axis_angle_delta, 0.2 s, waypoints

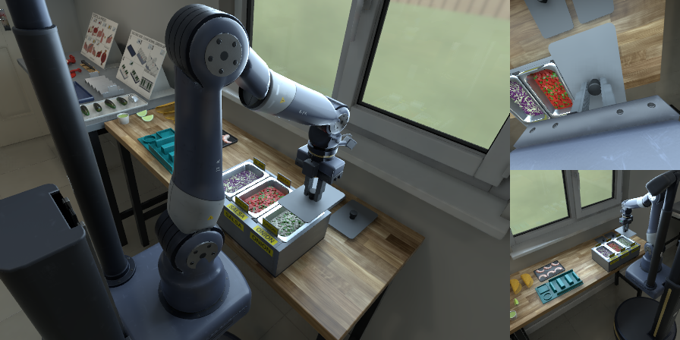R 399 -56 1052, 0 -1 -100, 0 -100 1, 22. Base. Camera -154 -382 1565, 58 57 -59, 73 -68 6

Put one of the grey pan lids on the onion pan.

position: -3.1 2.5 -0.9; rotation: 0.02 0.11 0.99 0.5; gripper: 0.0
base: 0.0 0.0 0.0
